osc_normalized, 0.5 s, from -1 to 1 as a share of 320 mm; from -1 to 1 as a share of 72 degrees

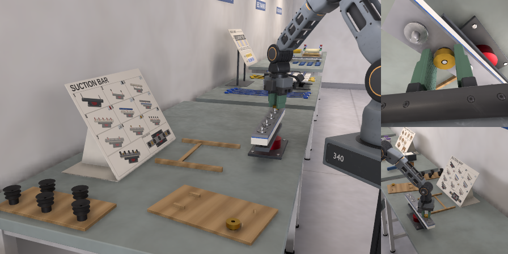R 61 -468 133, 0 0 -100, -16 99 0, 28. Base. Camera 927 611 416, -41 -87 -27, -91 42 0

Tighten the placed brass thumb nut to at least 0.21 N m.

[-0.001, 0.000, 0.000, 0.000, 0.000, -0.023, 0.15, 0.000, 0.000, 0.000]
